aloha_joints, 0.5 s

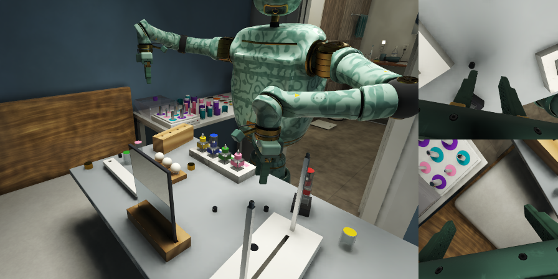R joints 106 88 -84 111 142 -129 95, 377 -465 1056, -1 0 -100, 42 91 0, 110. L joints 83 59 -88 116 109 -100 -129, 429 266 898, 0 0 -100, -61 -79 0, 36. Torso joints 313. Base. Camera 946 617 1275, -61 -68 -41, -75 66 2
[1.449, 1.024, -1.537, 2.023, 1.903, -1.750, -2.251, 0.32, 1.848, 1.537, -1.473, 1.941, 2.477, -2.248, 1.658, 1.00, 0.313, 0.000, 0.000, 0.000]

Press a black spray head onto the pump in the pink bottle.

[1.343, 1.075, -1.533, 1.928, 1.786, -1.631, -2.306, 0.32, 1.848, 1.536, -1.473, 1.941, 2.477, -2.249, 1.659, 1.00, 0.313, 0.000, 0.000, 0.000]
